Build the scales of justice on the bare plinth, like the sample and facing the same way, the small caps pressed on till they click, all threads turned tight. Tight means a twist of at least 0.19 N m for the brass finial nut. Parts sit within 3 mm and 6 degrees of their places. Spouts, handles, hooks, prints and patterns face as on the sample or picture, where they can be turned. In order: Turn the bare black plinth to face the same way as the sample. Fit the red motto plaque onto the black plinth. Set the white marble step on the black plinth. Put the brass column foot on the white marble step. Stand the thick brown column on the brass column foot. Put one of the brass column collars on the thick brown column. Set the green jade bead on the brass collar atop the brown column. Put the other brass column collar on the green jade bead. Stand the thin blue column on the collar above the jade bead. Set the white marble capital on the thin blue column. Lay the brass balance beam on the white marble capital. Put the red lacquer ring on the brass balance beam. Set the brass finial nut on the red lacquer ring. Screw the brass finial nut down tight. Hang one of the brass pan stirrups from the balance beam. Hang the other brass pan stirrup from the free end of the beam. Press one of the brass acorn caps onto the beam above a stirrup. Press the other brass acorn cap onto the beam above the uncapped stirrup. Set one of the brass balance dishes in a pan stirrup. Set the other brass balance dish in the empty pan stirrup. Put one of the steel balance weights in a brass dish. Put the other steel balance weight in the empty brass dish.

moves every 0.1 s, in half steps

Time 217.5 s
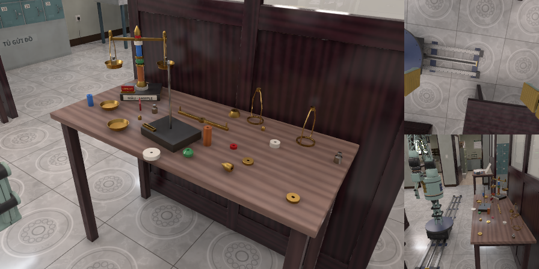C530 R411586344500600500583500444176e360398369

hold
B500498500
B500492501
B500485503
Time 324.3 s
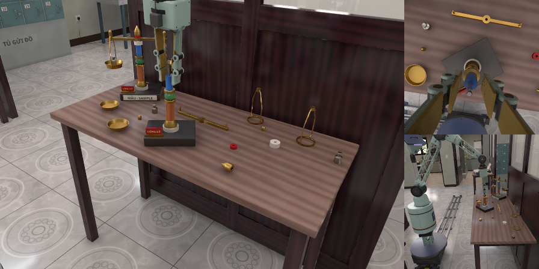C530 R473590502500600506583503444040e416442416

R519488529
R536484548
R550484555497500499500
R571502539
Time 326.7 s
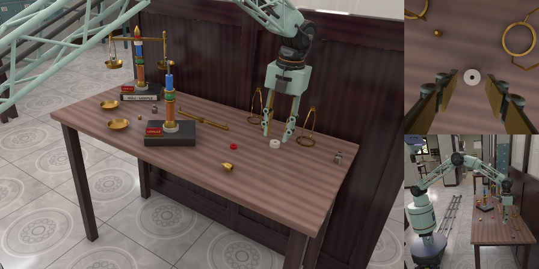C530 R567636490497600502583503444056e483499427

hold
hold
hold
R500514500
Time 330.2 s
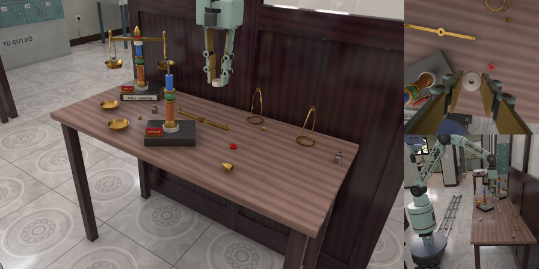C530 R511586497502600501583499445035e436452419

R410428513
R405430512496500502500
R402436514
R399444513
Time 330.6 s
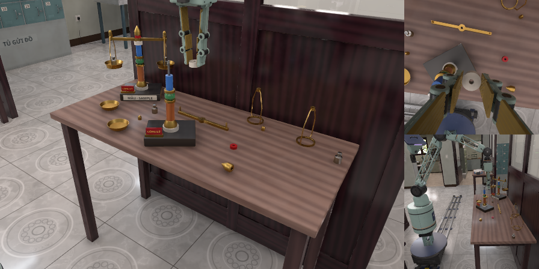C530 R491572500503600500583497445035e421443414

R403458513
R411472512
R441498510
R472520505
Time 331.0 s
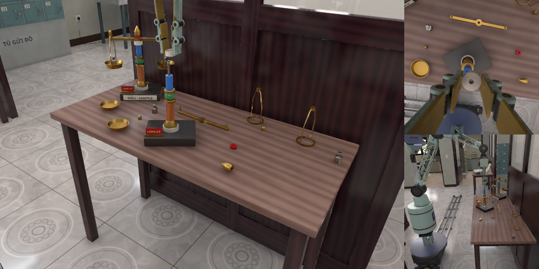C530 R474566502503600499583497445035e411438411

R493524503
hold
hold
hold
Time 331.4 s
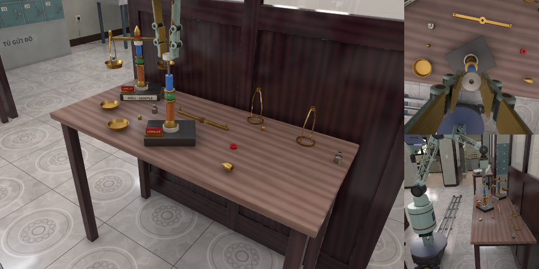C530 R473569503501600499583499444035e412438412

hold
R500502500
R500504500
R500506500
R500508500
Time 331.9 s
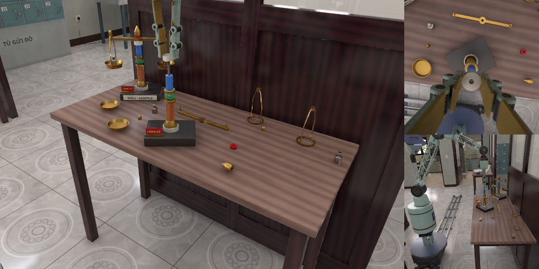C530 R473570503501600499583499445035e412439412

R500512500
R500512500
R498510501
R498510501
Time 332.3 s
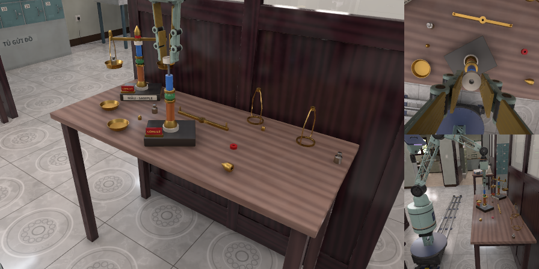C530 R473572503501600499583498444035e412439413

R500512500501500502500
R502512499504500505500
R504508498505500507500
R502504499
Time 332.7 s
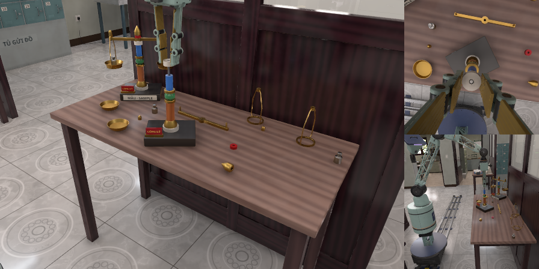C530 R473574502498600502583502445035e414439413

hold
hold
hold
R500518500
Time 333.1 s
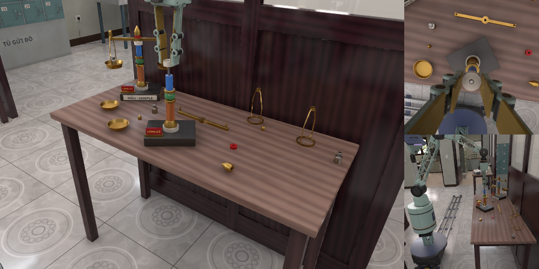C530 R473574502498600501583502445035e414439413

R500536500
R500544500
R500532500
R500518500
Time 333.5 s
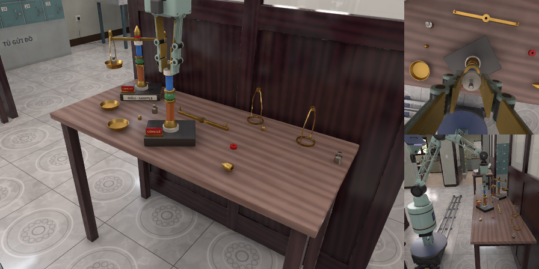C530 R473582502498600501583502445035e416441415

hold
hold
hold
R500500500500500500517
hold
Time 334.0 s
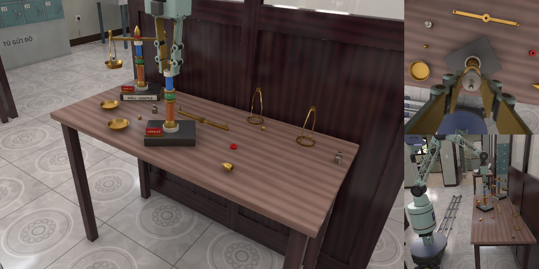C530 R473583502498600501583502445035e416441416

hold
hold
hold
hold
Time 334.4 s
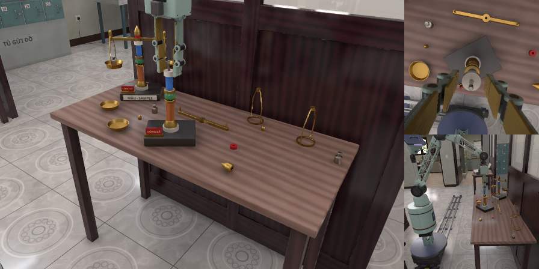C530 R473583502498600501583502445052e416441416

R500482500
R501468502500502500500
R508476508500514500500
R515504515498524501500
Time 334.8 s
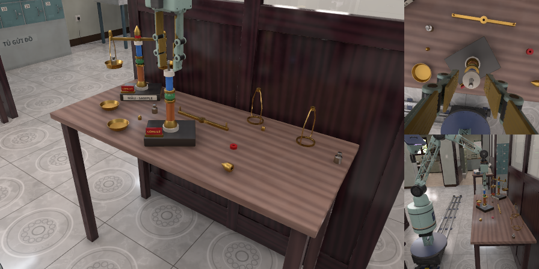C530 R474578503499600502580502439052e415441415

R521528524498532501500
R522538525500536500500
R524542527500538500500
R524542527502538499500
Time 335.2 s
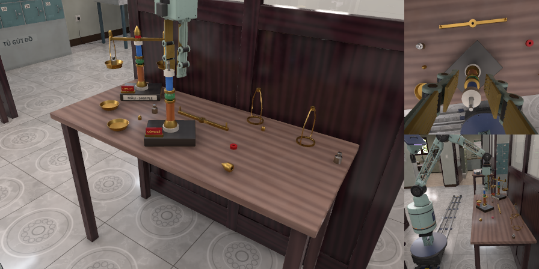C530 R479586509498600501561502421052e420446421

R524542527501538497500
R522542525501538497500
R523542527501538497500
R524542525502538499500
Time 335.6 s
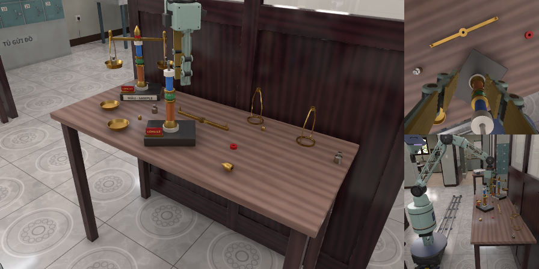C530 R484595514499600501537501407052e425452428

R524542525502536499500
R524542525502536499500
R523544527501538497500
R524544525501538497500
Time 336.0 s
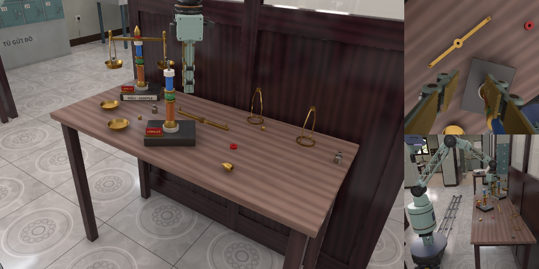C530 R489604520499600501510501400052e430459435

R524542527501536497500
R524542525502536499500
R523542527502538499500
R524542525502538499500
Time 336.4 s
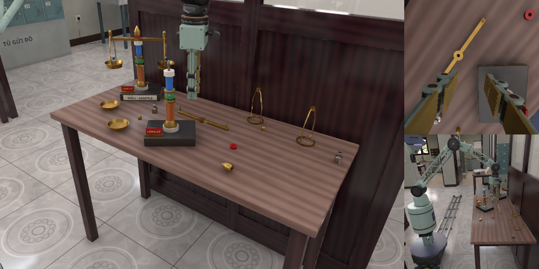C530 R493613525499600501482500402052e435467441

R524542525501536497500
R524542525501536497500
R523542527502538499500
R523542527502538499500
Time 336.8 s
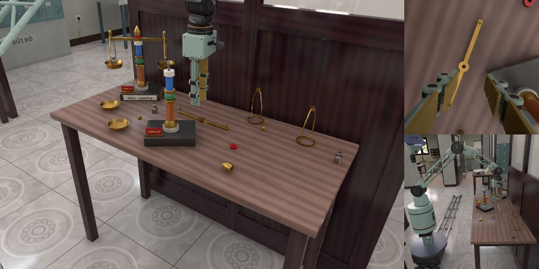C530 R498622530499600500456500410052e440475447

R521544524502534499500
R518542521501528497500
R512542512501518497500
R505534507502508499500
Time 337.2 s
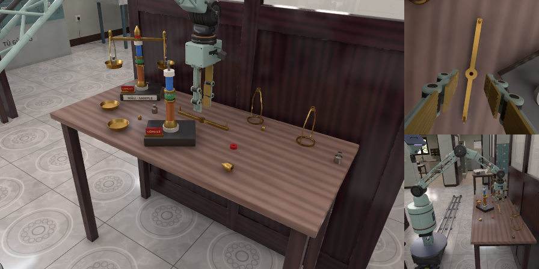C530 R502630534500600500441500419052e443483452

R503520501
hold
hold
R498500501
